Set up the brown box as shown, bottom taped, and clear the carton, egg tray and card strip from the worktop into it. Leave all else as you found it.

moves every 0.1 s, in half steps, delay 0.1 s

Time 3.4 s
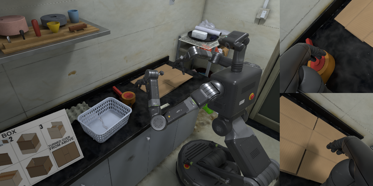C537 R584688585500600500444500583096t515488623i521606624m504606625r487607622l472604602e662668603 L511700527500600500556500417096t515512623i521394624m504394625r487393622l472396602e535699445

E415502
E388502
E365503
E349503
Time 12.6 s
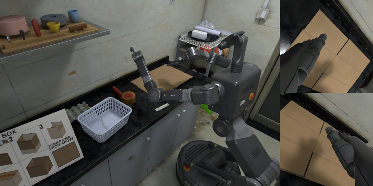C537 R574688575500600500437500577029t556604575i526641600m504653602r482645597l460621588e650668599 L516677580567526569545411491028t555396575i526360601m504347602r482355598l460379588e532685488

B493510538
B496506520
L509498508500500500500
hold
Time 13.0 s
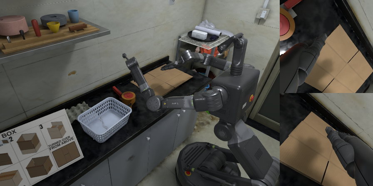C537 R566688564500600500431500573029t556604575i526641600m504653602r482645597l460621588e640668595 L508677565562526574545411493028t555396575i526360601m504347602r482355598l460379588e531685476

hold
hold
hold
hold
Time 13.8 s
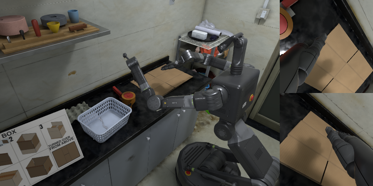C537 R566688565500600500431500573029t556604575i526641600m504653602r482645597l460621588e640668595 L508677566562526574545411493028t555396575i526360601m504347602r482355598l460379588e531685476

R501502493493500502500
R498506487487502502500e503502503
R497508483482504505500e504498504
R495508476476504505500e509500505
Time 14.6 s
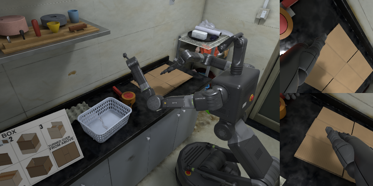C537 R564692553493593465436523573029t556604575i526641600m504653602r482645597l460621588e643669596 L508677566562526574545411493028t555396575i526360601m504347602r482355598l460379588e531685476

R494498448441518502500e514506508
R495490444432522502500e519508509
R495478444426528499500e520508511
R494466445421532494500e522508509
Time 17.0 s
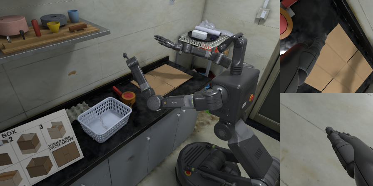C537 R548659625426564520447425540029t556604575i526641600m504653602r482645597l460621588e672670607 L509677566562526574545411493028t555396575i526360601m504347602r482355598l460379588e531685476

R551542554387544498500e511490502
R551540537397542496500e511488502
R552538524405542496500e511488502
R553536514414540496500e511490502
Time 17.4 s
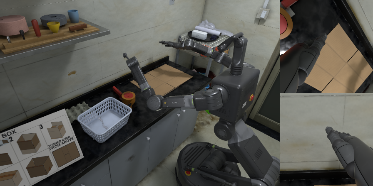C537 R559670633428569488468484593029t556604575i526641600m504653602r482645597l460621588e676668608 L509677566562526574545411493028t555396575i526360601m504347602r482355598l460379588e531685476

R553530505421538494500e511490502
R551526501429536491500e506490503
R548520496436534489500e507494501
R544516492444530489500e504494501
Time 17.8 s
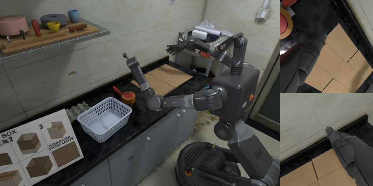C537 R568675633426562473493533594029t556604575i526641600m504653602r482645597l460621588e678667608 L509677566562526574545411493028t555396575i526360601m504347602r482355598l460379588e531685476

R539512490454526490500e504494501
R536508490462522491500e504494501
R532504489467518491500
R525502488474514492500
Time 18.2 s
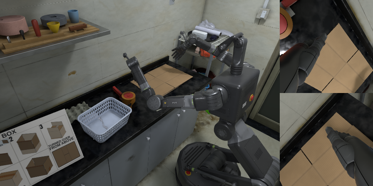C537 R576678631424557467513562577029t556604575i526641600m504653602r482645597l460621588e680666608 L509677566562526574545411493028t555396575i526360601m504347602r482355598l460379588e531685476

R517502491481510494500
R511500494487506496500
R507498496
hold
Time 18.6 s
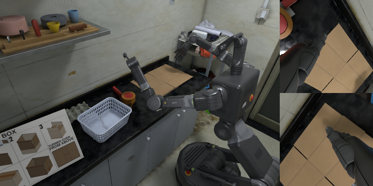C537 R580678629424555465521571567029t556604575i526641600m504653602r482645597l460621588e681666608 L509677566562526574545411493028t555396575i526360601m504347602r482355598l460379588e531685476

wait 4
R500496497
R501496496
hold
hold
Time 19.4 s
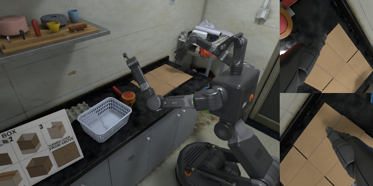C537 R580678629424555465520571568029t556604575i526641600m504653602r482645597l460621588e681666608 L509677566562526574545411493028t555396575i526360601m504347602r482355598l460379588e531685476

hold
R511528527500502492500 L496516499499500499500
R520558552501506484500 L490536502497500497500
R523572563501506482500 L489546506496500496500
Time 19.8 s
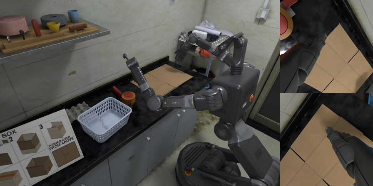C537 R582685635427560466526569567029t556604575i526641600m504653602r482645597l460621588e680667608 L508681566563526573544410494028t555396575i526360601m504347602r482355598l460379588e532686476

R523572560501506482500 L489542506496500496500
R524568556502506483500 L490540505497500497500
R520562549502506486500 L493540502497500497500
R514552535501504490500 L494540500
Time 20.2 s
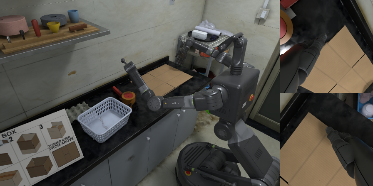C537 R587700648434569469537565566029t556604575i526641600m504653602r482645597l460621588e677669608 L505691567564526573541409497028t555396575i526360601m504347602r482355598l460379588e533688477

R509540520501504493500e489504498 L497538500499500499500
R505534510e496504499 L500538500
R503528503 L501538499
R503528500 L500538497
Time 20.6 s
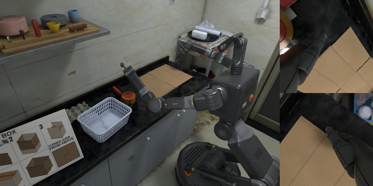C537 R588709651436571471540564566029t556604575i526641600m504653602r482645597l460621588e676671607 L505700568564526572540409497028t555396575i526360601m504347602r482355598l460379588e534692476

R501522499 L500534497
R500524497 L503536497
R500524497 L501532499
R501514499 L501520499
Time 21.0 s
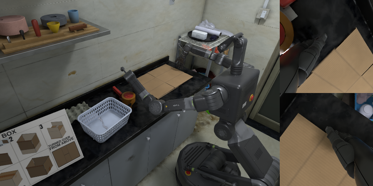C537 R588714651436571471540564566029t556604575i526641600m504653602r482645597l460621588e677673607 L505707568564526572540409497028t555396575i526360601m504347602r482355598l460379588e535694475

hold
hold
hold
R494498492496498504500 Lm499498497
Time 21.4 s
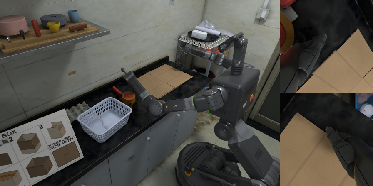C537 R588715651436571471540564566029t556604575i526641600m504653602r482645597l460621588e677674607 L504708567563527572542409498027t555396575i526360601m505349604r482355598l460379588e535695475

R491496486490494510500 L501502499
R491492483485492516500 Lm499496496
R492486485481492520500 L503500500m498497496
R492484485478490523500 Lm498496495
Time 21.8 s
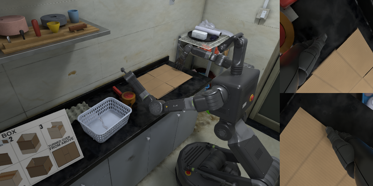C537 R586714648431562463531572562029t556604575i526641600m504654601r482646596l460621588e677675607 L504708568563527572541409498027t555396575i526360601m505348604r482355598l460379588e535695475

R492484485477488525500r500499502
R490486482477488525500
R488486481477490525500m499497504
R487488479478490523500m498497504r500499501
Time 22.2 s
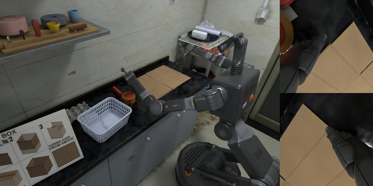C537 R585710645426544449514584552030t556604575i526641600m506655599r482646596l460621588e678678606 L505707568563527572541409498027t555396575i526360601m505347602r482355598l460379588e535695475

R485490478481492520500m498496504
R482494475485494513500m498498502r500498501
R479496475489496509500m498497503r500499501 L500502497
R476496472
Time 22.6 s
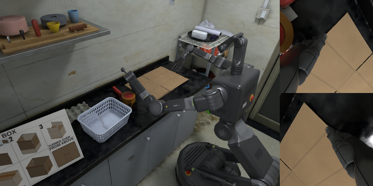C537 R581708641424529441502591542029t556604575i526641600m505654601r482644598l460621588e676680605 L505707568563527572541409498027t555396575i526360601m505347603r482355598l460379588e535695475

R475498474r500501500 Lm498497496
R478496477
R482492481497498503500m498495506r500499501
R485478483 Lm498497497r500499499
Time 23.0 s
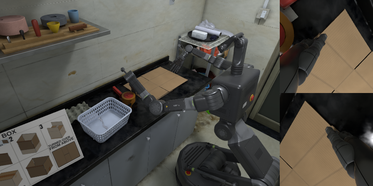C537 R578707638424529441502591542030t556604575i526641600m504657598r482648595l460621588e675681605 L504707568563527572542409498028t555396575i526360601m505345600r482355597l460379588e535695475

R487464485r501497503e494486503 Lm498497497
R487456485m499493508r501497503e494482503 Lm498498499r500499499
R487458485m499492509r501498502 Lm497501501
R487458485m500492509r501497503 Lm497501502r499501501
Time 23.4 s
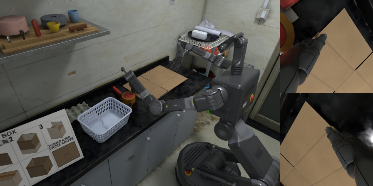C537 R577701636424529441502591542030t556604575i526641600m503656599r482646597l460621588e675678606 L504707567563528572543410498030t555396575i526360601m505342596r483352594l460379588e535694475

R485458483m500492509r501499501 Lm497502503r499502502
R482456481m500491510r501497502
R479456478r501499500 Lm497503504r499502502
R477454475m500491510r501497501 Lr499504504
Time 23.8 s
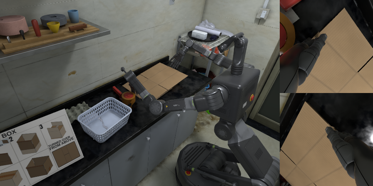C537 R576693636424530441502590543030t556604575i526641600m504655599r482645597l460621588e674675606 L504707567562529572543410499030t555396575i526360601m505342596r483352594l460379588e535694475

R475456474m500490511r501499499 Lm497504505r499505505
R479472478r501499499 Lm497505506
Rr501496502 Lr499504504
Rm500487514r500497503 Lm496506507r499504504
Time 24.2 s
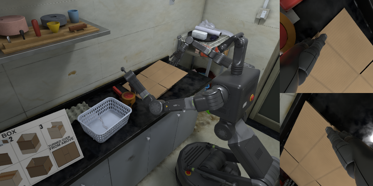C537 R574686634424530442503590543031t556604575i526641600m504658597r483647593l460621588e672672607 L503707567562530572544410499030t555396575i526360601m505342596r483356597l460379588e535694475

Rm500486515r500497504 L510506504504502493500m496507508
R487492485m500486516 Lm496508509
R488472483m499485516r500497505 L516504509m496508509
R488450483r499496505 L520502514m496509509
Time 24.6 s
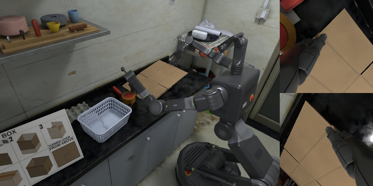C537 R574684634424530442503590543031t556604575i526641600m505657597r483647594l460621588e672671607 L503707567562531572545411500030t555396575i526360601m504343597r482356597l460379588e535694475

R485438483m499484516r499496505 L526502519
R485438483m499484515r499497504 L529502522m497512513r499503504
R485440481m499484515r499500501 L535502524m497514516r500506507
R484442476496498510500m499484515r500499502 L538502527m497516518r500506508
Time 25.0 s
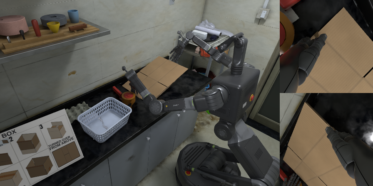C537 R573673633425530442503590543029t556604575i526641600m504654601r482644598l460621588e669666607 L505707569561533572546411502031t555396575i526359601m504340593r482353594l460379588e535694476

R482446469499496513500r500497503e497486500 L539504531r500506508
R482454464502496516500m499483516r500497503 L539504531m497518520r500506507
R482472469 L535504527m498520522r500509510
Rm499482517r499496504 L530504523m498522524r500510512
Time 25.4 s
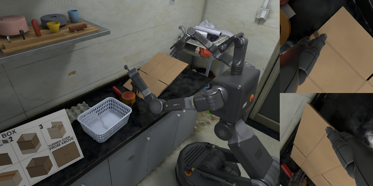C537 R572662630423531444500587549030t556604575i526641600m505655600r483645596l460621587e670661607 L508707571560535572547412504032t555396575i526359601m504338590r482350591l460379587e536694478

R484500482492494509500m499481517 Lm498523526r500509511
Rr499496505 Lm498525527r500510512
Rm499481518r499496505 Lm498526527r500512514
Rm498481517 L527504518515506481500m498525527r500513514
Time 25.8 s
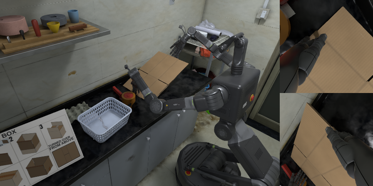C537 R572662630423532444500587549029t556604575i526641600m505654601r483645597l460621587e670660607 L508707572559536572548412505032t555396575i526359601m504339591r482350592l460379587e536694478

R490502488r498497504 L525504515523510472500m498527528r500514515
R494502492m498481518 L522504512531514464500m498528528r500514515
R497502492m498480518l500503496 L520506511536516459500m498528527r500514514
R496504493r498497503 L523508513537516458500m498527526r501514515
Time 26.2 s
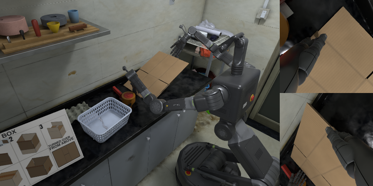C537 R573662631423532444500587550030t556604575i526641600m505655601r483645597l460622587e670660607 L507706570564526572541409496031t555396575i526359601m504341595r482353595l460379587e536694477

R488506486488494513500r498498503 L527510518530514465500m498528526r500513513
R479504475488494516500m498479519l500501498 Lm497530526l500497496
R474504467489492517500r499495505 Lm497530525
R479504472491494516500m499481516r500497503 Lm497527520r500503503
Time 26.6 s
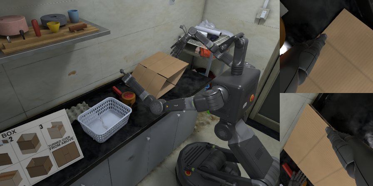C537 R572662629423528443495587548023t556604575i526641600m505641614r481643600l461622587e671662608 L508708571570512570531406486021t555396575i526359601m503360614r482366608l460378586e537696479

R494500483m498489508r501501498 Lm500519511r500494494l500499498
Rm496495503r501503497 Lm501516509r500492493
Rm498497501r501503497 Lm501505503r500493492
R501498496497498503500m499503498 Lm501498499r500497497
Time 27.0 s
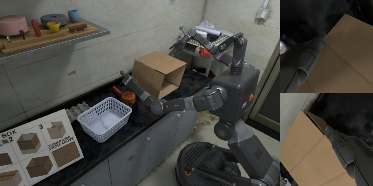C537 R571662627423523441492588546019t556603575i526641600m503633619r482645598l461621588e672664608 L510707572572505570526405481015t556396575i526359600m503372622r482360602l461379587e538697479

Rm500505496 Lm501495497r500497497
R498500496500500503500i500500499m501506496 L504500498m501492495r500496495
R489498479506500508500m501506495 L507498504503500497500m501491494
R480498457513498515500i500500499m501505496 L513498509504502496500m501491494r499496495
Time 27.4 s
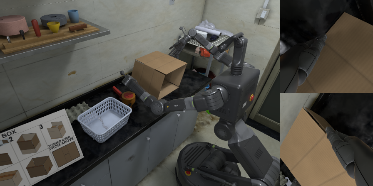C537 R571662627422522441490588546022t556604575i526640601m503641614r482645597l461621587e672665608 L510706572572504570525405480018t556396575i526359600m504366619r483357600l461379587e538697479

R476502447515498519500i501504495m501504497 L519498515505502494500m501492494r499496495
R476510450510496518500m501503498 L523500519508504491500m501492494
R476518455506494520500m500504496 L525502520509506487500m500493494r499498498
R476524458502492521500m500504496 L523504519511506486500m499494495
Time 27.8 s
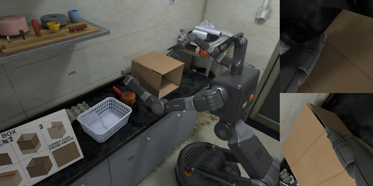C537 R566663616421518441478581555026t556604575i527640601m505649607r482645597l461621587e675671607 L513705575573499568521405476023t555396574i526359600m506356611r483354595l461379587e539697481

R475528460499490518500i500503496m499504495e501536493 L517504514514506485500m499495496
R472528460496490516500m499504495 L511506505514506485500m498495495r498499499
R470528461496492513500 L504506498511506486500m498495495r498499499
R469528463496492510500r500500499 L500504497509504487500m498496495
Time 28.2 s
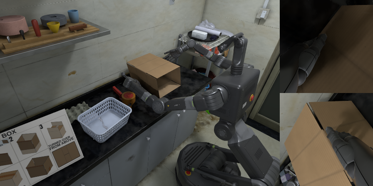C537 R559670607424507436463577552029t556604575i526640601m505655600r483645597l461621587e675680605 L515705577575486565510406467028t555396574i526358599m505348604r484355598l461379587e541697484

R471526467496494507500m499501500 L500504497508504491500i500498497r497498497
R479522478m500499502r499500500 L503506497505504494500m499496494
R514498508506504500500m500498503r499499501 L510502504499500501500i501499497
R554472542515512495500r499499502 L517496511489494509500
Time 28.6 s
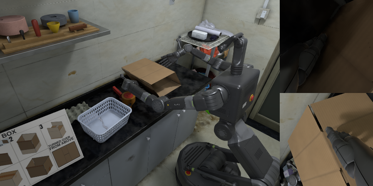C537 R556674603424506435461576552029t556604575i526640601m504655601r482645597l461621587e673683604 L514705577575483563508407465028t555396574i526357598m504348604r482356598l461379587e541696485

R575470560522518494500 L522494512484492517500i502499497m499495493
R577484558525520496500r501500500 L520492511482492519500i501500499m499495493
R575502554527520498500m500500499 L516490509481490520500m499495493
R569514549525518499500r500500499e576492498 L512488508481490520500i499500500m499495492r499500500
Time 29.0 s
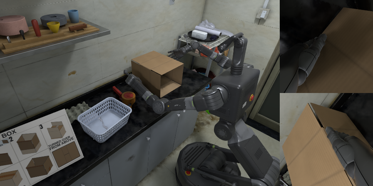C537 R572671617416519449472566570029t556604575i526641601m504654602r483645598l461622587e689679606 L518705580572502569523405479028t555396574i527360601m504346601r481353595l461378587e541699483

R543510530517512499500m500500499 L506490505488494513500i500497496m500498497r501501502
Rm500500501l499502497 L501492501496498504500m501499499r502502502e493490499
Rm500500501 L500498497e494494497
R497498497i501503496
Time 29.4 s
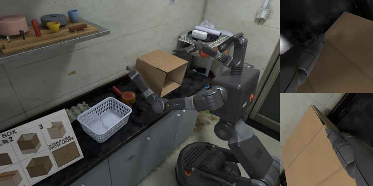C537 R577673621414522455476561576029t556604575i526641600m504654601r482645597l461622587e695678606 L519704581570511571529406485028t555396574i526360601m504345601r482355597l461378587e540698483

Ri501503495m500501499 Ll499498497
Ri501503495m500502497
L500498497
Ri501503495
Ri501503495m500501498
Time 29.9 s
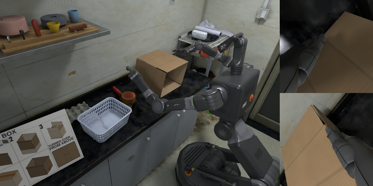C537 R577673621414522455476561576029t556604575i527642599m504653603r482645597l460621587e695678606 L519704581570510571529406485029t555396574i527360601m504344599r482355597l460379587e540698482

Ri500503495m500501498
Ri500502495
Ri500502495
Ri500500498m500502497 L505496494503498508500
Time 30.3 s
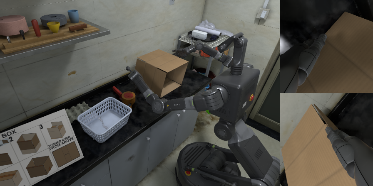C537 R577673621414522455476561576029t556604575i527644595m504651605r482645597l460621587e695678606 L519704581570510571529406485029t555396574i527360601m504344599r482355597l460379587e540698482

Ri500500501 L512490487508494521500
Ri500498504m500503496 L518488484512492531500
Ri500499502 L519486482515492533500
R500498497501500501500m500504495 L522486482515492533500
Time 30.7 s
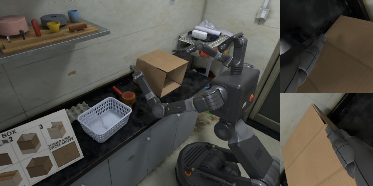C537 R577673621414522455476561576029t556604575i527643597m504651605r482645597l460622587e695678606 L522702578563518575548415480029t555396574i527360601m504344599r482355597l460379587e542705475

R500500497 L521486484515490533500
R501504499503500503500m500503496 L522488485517492532500
R503512497506502505500 L522488488518492531500
R503524494512504508500m500501498 L521488492519492532500
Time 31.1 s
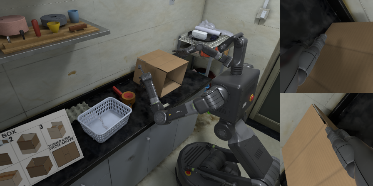C537 R577674621413522456475558577029t556604575i527644596m504652605r482645597l460622587e696679605 L526700576553523582569432475029t555396574i527360601m504344599r483355597l460379587e544712466

R503538491517504514500m500503497 L523486496522492529500
R502546489522506518500 L523488499524494528500
R504552490523506519500 L524488501526494527500
R504552487525506518500 L523490502526494527500
